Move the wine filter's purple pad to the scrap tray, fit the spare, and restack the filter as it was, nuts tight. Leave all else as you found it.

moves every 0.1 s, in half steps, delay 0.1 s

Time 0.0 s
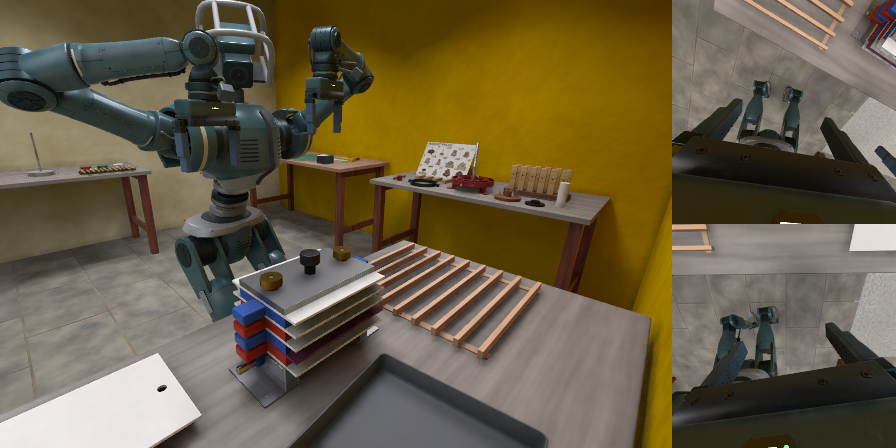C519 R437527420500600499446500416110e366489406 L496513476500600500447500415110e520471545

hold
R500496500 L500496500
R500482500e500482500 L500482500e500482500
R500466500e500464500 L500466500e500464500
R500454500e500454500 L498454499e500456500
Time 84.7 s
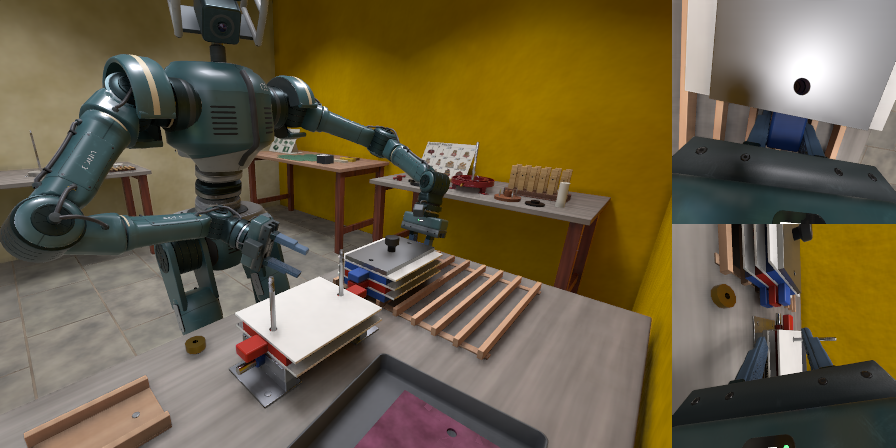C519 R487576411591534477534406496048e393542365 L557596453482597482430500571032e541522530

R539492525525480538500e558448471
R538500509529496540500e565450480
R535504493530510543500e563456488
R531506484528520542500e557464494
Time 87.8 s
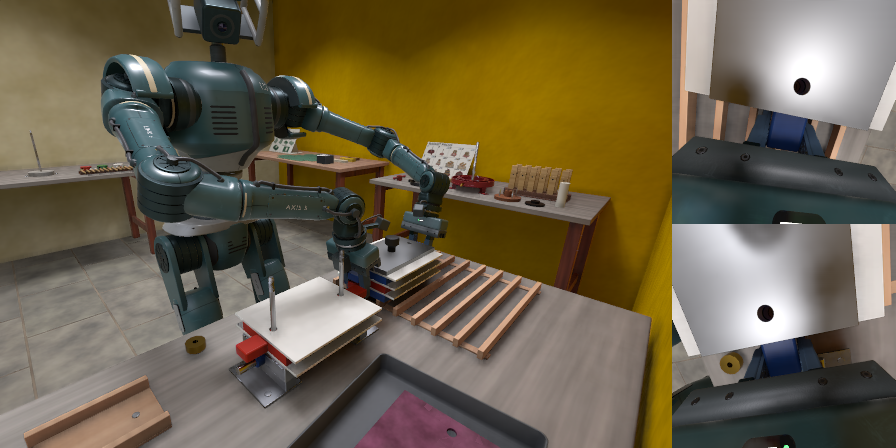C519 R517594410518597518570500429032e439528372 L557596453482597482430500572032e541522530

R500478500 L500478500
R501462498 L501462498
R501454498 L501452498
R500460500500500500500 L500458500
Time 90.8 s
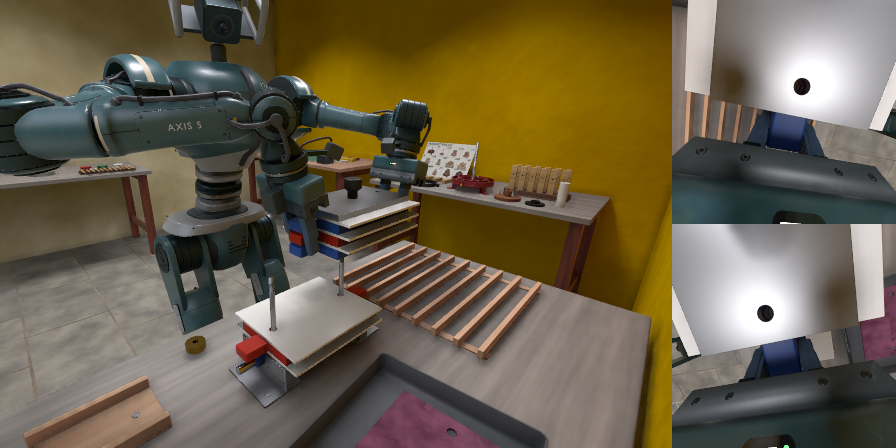C519 R488553373518596519571500430032e406508352 L529555415482597482429500570032e544510502

R439494423e437492496 L439496426e474498421
R446494431e446492499 L446496436e472500432
R454494442e459492501 L454496445e474496441
R468494458e472494501 L467496460e479496458
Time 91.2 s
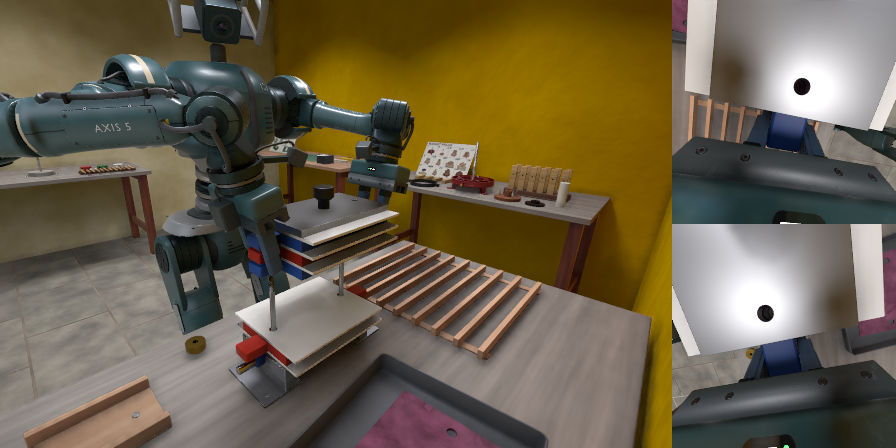C519 R476553357518596519571500430032e392506351 L517555400482597482429500570032e538510485

R478492473e482494500 L479494476e485496472
R489492487 L489494490e493500487
Le499498497
hold
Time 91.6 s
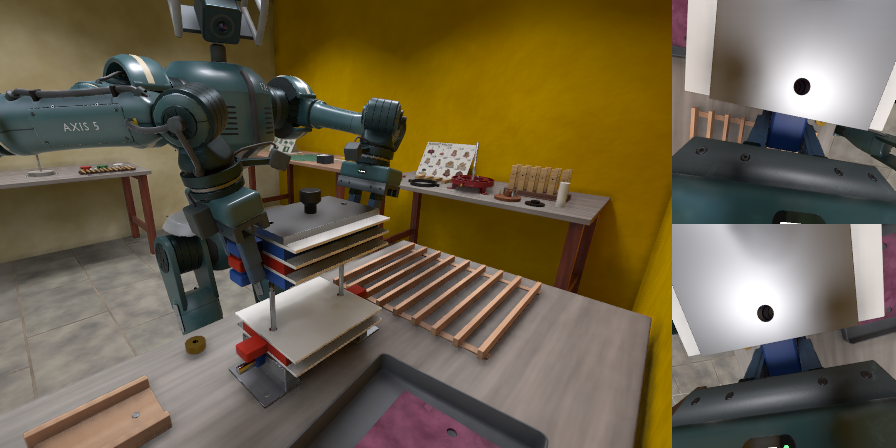C519 R472553352518596519571500430032e387506351 L513555394482597482429500570032e535510478

hold
hold
R499498502 L498498504
R499502502 L499504506
R498506504 L499506506
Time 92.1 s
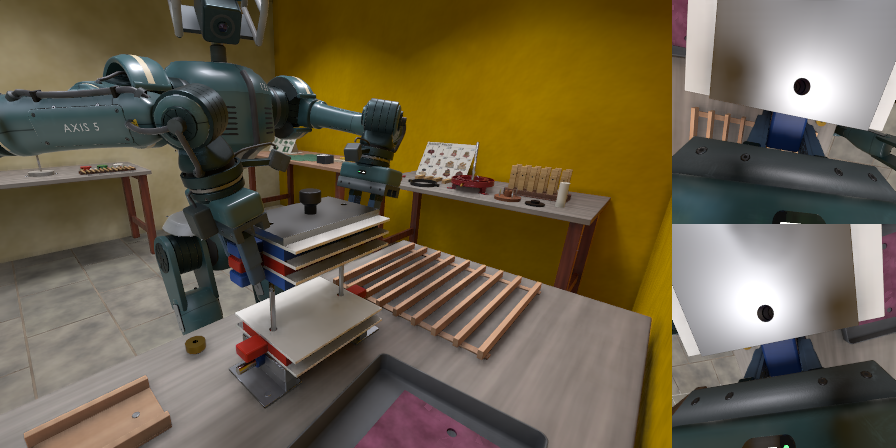C519 R472554352518596519571500430032e387506351 L513556395482597482429500570032e535510478

R499506502 L499506506
R499504502 L498506504
R498504499 L498506504
R500504500 L499506502
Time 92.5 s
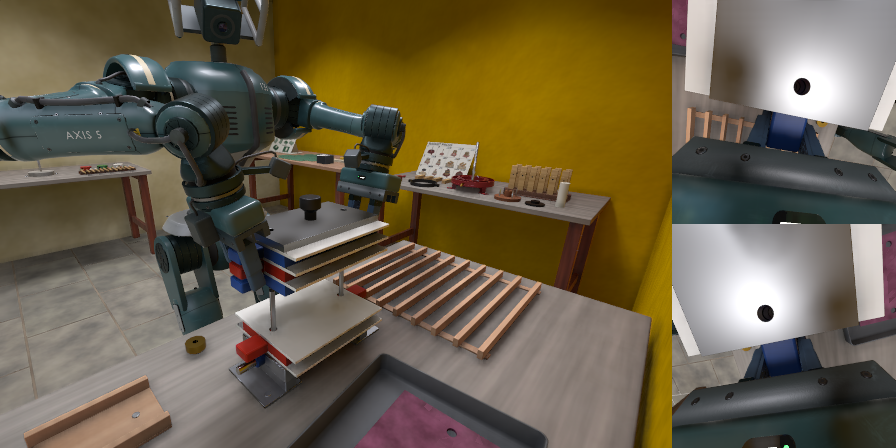C519 R472556352518597519571500430032e387507352 L513558395482597482429500570032e535511479

R500506500500502500500 L499506502
R499504502 L498506504
R499500502
hold
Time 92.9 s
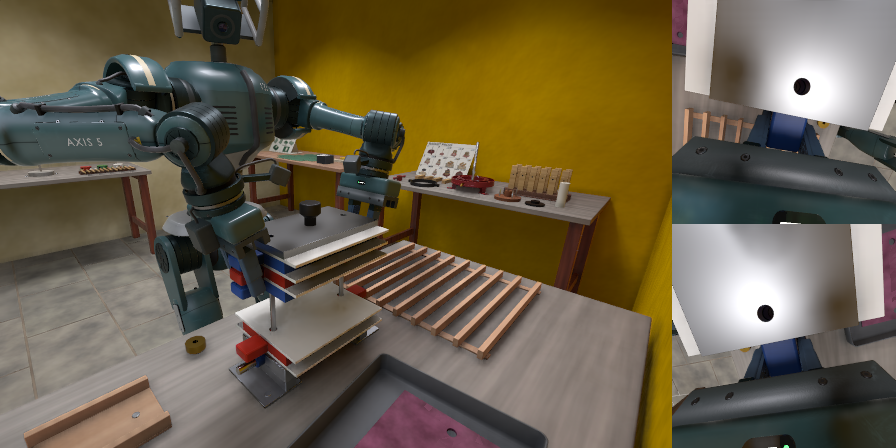C519 R472559352518596519571500430032e387507352 L513561395482597482429500570032e535512479

hold
R500506500 L499508502
R500520500 L499520502
R499530502 L501532503
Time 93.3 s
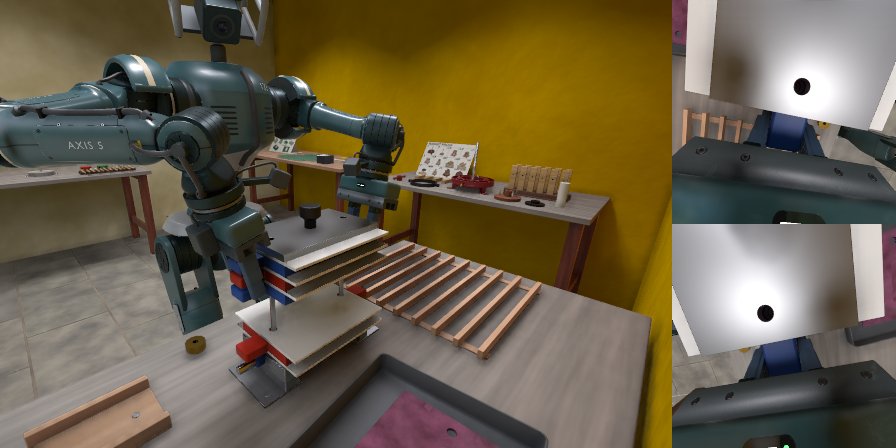C519 R472560352518596519571500430032e387508352 L513563395482597482429500570032e535513479

R499534502 L501534503
R499538502 L501538503
R499536502 L499536502e496514503
R500536500 L499538502e496514503
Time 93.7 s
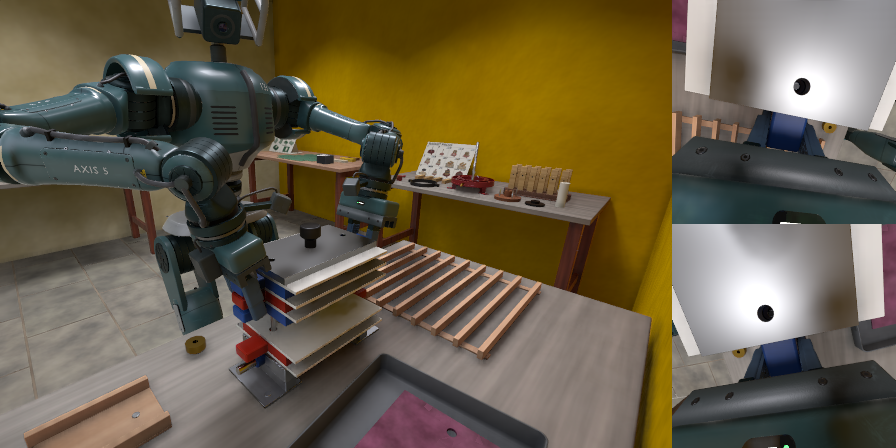C519 R472569353518596519571500429032e387511352 L513571395482597482429500571032e534517479

R499534502 L499536502e496514503
R501528503 L499528502e496514500
R501536503 L501532503e495514497
R500544504 L501536503e495514497
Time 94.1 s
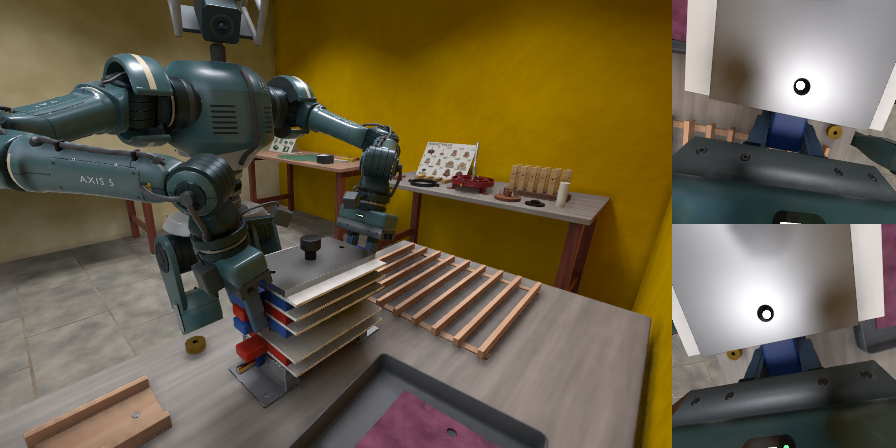C519 R472573352517597516571499430032e389512352 L512577395481596479429501570032e533520480

R500552504 L501536503e495512497
L502530501e496508495
Le500498500
R501498503
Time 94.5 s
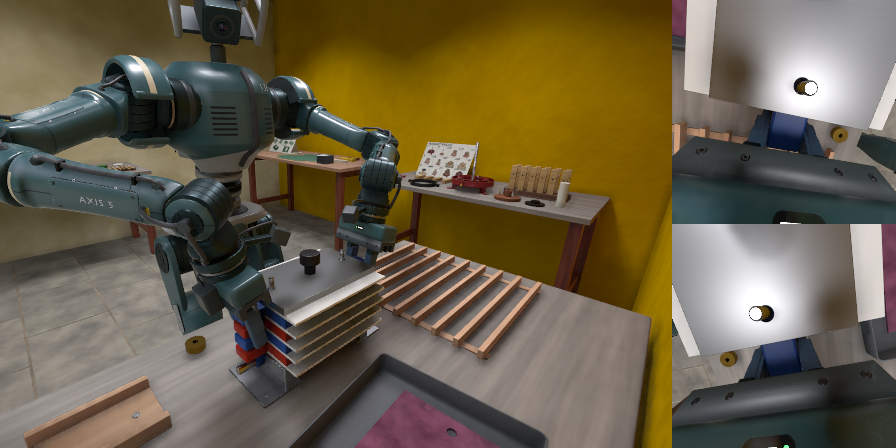C519 R472580352519596518571499429032e387515353 L513582395482597482429500571032e532522479

hold
R500494500500500500500 L500494500500500500500
hold
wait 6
R500494500500500500516 L499492502500500500516
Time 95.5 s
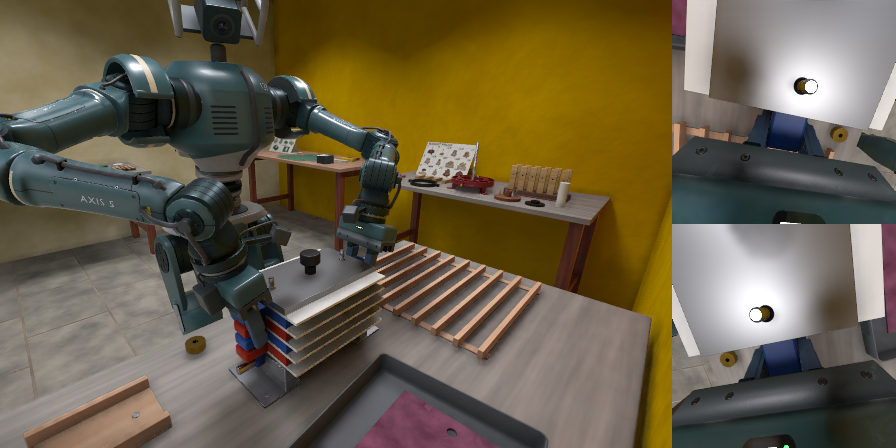C519 R472580352519596518571499429032e388515353 L513582395482597482429500571032e532522479

R499500502 L499500502
hold
R498504504
hold
